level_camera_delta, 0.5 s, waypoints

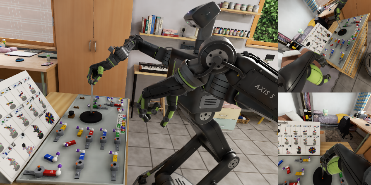R -213 323 881, -17 84 -52, -96 -1 29, 1, tips 13 38 123, 22 52 125, 2 57 124, -10 42 56, -22 41 51. L 71 237 411, 0 100 0, 89 1 -46, 31, tips 15 -24 125, 24 -70 126, 6 -70 125, -10 -40 66, -21 -39 59. Base. Camera 547, 4 37 93, 99 -11 0

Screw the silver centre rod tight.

R500501501501498501525t501484500i500518501m500517501r500497502l501498502 L500500500t500500500i501500500m500499500r500500500l499500499 B500500500
